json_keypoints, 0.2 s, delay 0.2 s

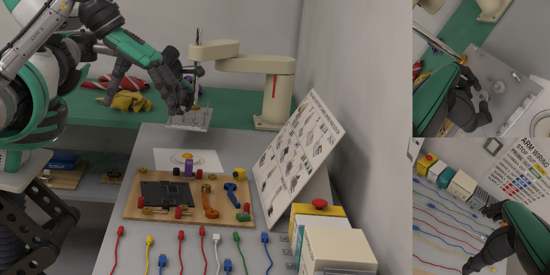R 396 -473 389, 0 0 -100, 100 0 0, 96, tips 15 -12 123, 21 106 124, 4 106 125, -13 107 122, -28 104 102. L 400 453 107, 0 0 -100, -36 -93 -1, 11, tips 18 -28 107, 18 -64 108, 7 -45 64, -10 -42 57, -22 -41 53. Base. Camera 566 -1638 713, -4 95 -31, 99 7 8
{"right": {"points": [395.7, -472.5, 508.9, 337.6, -472.5, 388.9, 453.6, -472.5, 388.9], "thumb": [14.9, -12.0, 123.1], "index": [21.1, 105.6, 124.2], "middle": [3.9, 106.2, 125.3], "ring": [-12.5, 106.7, 121.6], "little": [-28.2, 104.4, 102.2]}, "left": {"points": [399.4, 452.2, 227.4, 394.3, 438.3, 107.4, 405.3, 467.2, 107.5], "thumb": [17.8, -28.4, 106.7], "index": [17.7, -64.2, 107.9], "middle": [6.6, -44.5, 64.5], "ring": [-10.0, -41.6, 57.5], "little": [-21.8, -40.9, 52.6]}, "base": [0.0, 0.0, 0.000]}

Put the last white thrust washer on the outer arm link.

{"right": {"points": [395.7, -472.5, 508.9, 337.7, -472.5, 388.9, 453.7, -472.6, 388.8]}, "left": {"points": [400.0, 451.3, 223.6, 395.5, 442.5, 103.6, 402.4, 461.2, 103.6], "thumb": [17.4, -31.4, 105.1], "index": [18.7, -59.2, 106.4], "middle": [6.6, -44.0, 65.2], "ring": [-10.1, -41.5, 57.8], "little": [-21.5, -40.9, 52.7]}}
